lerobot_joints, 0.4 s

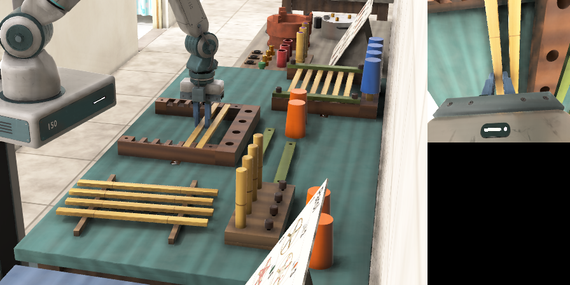R joints -25 42 14 118 -26 23 -43, 415 263 820, 0 0 -100, 98 22 0, 17. Torso joints 542. Base. Camera 1252 -1343 1542, -41 82 -40, 89 45 0
{"j1.pos": -24.7, "j2.pos": 42.2, "j3.pos": 14.4, "j4.pos": 117.5, "j5.pos": -25.7, "j6.pos": 23.1, "j7.pos": -43.2, "grip.pos": 15, "t1.pos": 542.4, "forward.pos": 0.0, "left.pos": 0.0, "turn_left.pos": 0.0}

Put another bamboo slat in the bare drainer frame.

{"j1.pos": -24.6, "j2.pos": 42.2, "j3.pos": 14.4, "j4.pos": 117.5, "j5.pos": -25.7, "j6.pos": 23.2, "j7.pos": -43.4, "grip.pos": 29, "t1.pos": 542.3, "forward.pos": -0.1, "left.pos": 0.0, "turn_left.pos": 0.0}
